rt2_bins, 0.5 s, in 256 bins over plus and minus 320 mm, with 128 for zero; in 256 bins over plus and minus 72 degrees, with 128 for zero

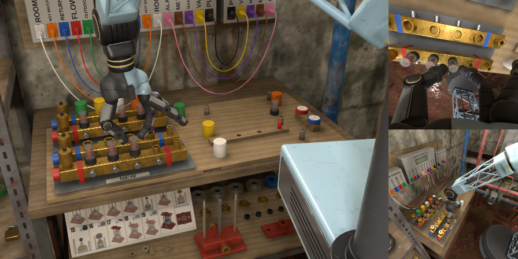R 594 479 124, 2 -5 -100, 32 -95 5, 23, tips 0 -25 175, 30 126 155, 0 22 178, -30 126 155. Camera -328 396 630, 88 -7 -48, -9 -100 -2

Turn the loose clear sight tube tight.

0 128 128 128 127 128 223 211 128 128 128 128 128 128 128 129 128 128 128 128
